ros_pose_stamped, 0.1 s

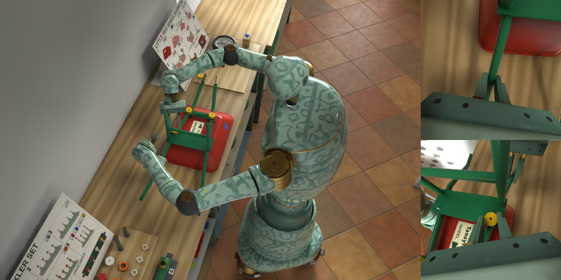R 542 16 959, -28 60 -75, 91 42 0, 26. L 562 178 897, -5 -34 -94, -99 14 0, 15. Base. Camera 68 1038 2391, 17 -57 -80, -96 -30 0
right_pose: {position: {x: 0.5415, y: 0.0162, z: 0.9587}, orientation: {x: -0.503, y: -0.789, z: -0.188, w: 0.297}}
right_gripper: {position: 0.0262}
left_pose: {position: {x: 0.5620, y: 0.1779, z: 0.8966}, orientation: {x: 0.645, y: -0.744, z: 0.115, w: 0.132}}
left_gripper: {position: 0.0153}
base: {forward: 0.0000, left: 0.0000, turn_left: 0.000}

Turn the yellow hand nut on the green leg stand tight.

right_pose: {position: {x: 0.5395, y: 0.0146, z: 0.9572}, orientation: {x: -0.634, y: -0.691, z: -0.233, w: 0.258}}
right_gripper: {position: 0.0001}
left_pose: {position: {x: 0.5623, y: 0.1788, z: 0.8965}, orientation: {x: 0.644, y: -0.745, z: 0.114, w: 0.131}}
left_gripper: {position: 0.0003}
